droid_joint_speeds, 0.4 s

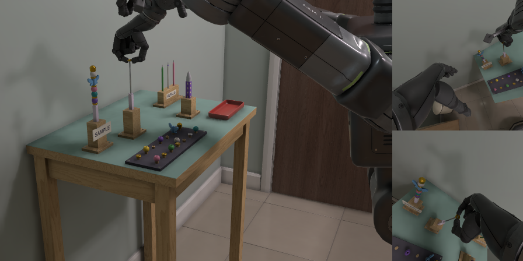R joints 109 33 -89 76 -112 77 -126, 665 -199 197, 0 0 -100, 99 -17 0, 2, tips 17 33 107, 19 57 108, 6 45 67, -10 42 59, -22 40 54. L joints 132 24 -82 90 87 -97 66, 501 54 377, 0 0 -100, -100 0 0, 96, tips 15 12 123, 21 -106 124, 4 -106 125, -13 -107 122, -28 -104 102. Torso joints 204. Camera 155 1012 507, 24 -90 -36, -96 -26 1

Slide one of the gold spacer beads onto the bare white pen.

[-0.01, 0.00, -0.01, 0.01, -0.01, -0.01, 0.01, 1.00, 0.000, 0.000, 0.000, 0.000, 0.000, 0.000, 0.000, 0.000, 0.000, 0.000, 0.000, 0.000, 0.000, 0.000, 0.000, 0.00, 0.00, 0.00, 0.00, 0.00, 0.00, 0.00, 0.00, 0.000, 0.000, 0.000, 0.000, 0.000, 0.000, 0.000, 0.000, 0.000, 0.000, 0.000, 0.000, 0.000, 0.000, 0.000, 0.000]
